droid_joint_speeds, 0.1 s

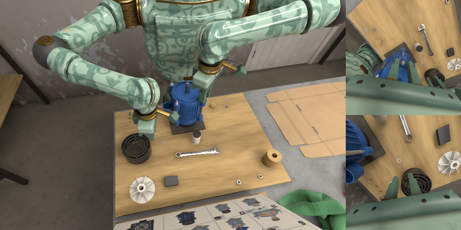R joints 102 42 -99 109 -121 98 -45, 468 -175 922, 0 1 -100, 99 -13 0, 27. L joints 123 15 -102 109 -98 93 -66, 396 12 1019, 0 1 -100, 79 -61 0, 22. Torso joints 286. Base. Camera 800 -112 1483, -59 2 -81, 7 100 -2

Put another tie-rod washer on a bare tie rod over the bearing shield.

[-0.29, -0.31, -0.04, -0.10, -0.19, -0.19, 0.33, 0.76, 0.14, 0.34, 0.08, 0.28, 0.05, 0.16, 0.95, 0.80, 0.000, 0.000, 0.000, 0.00]
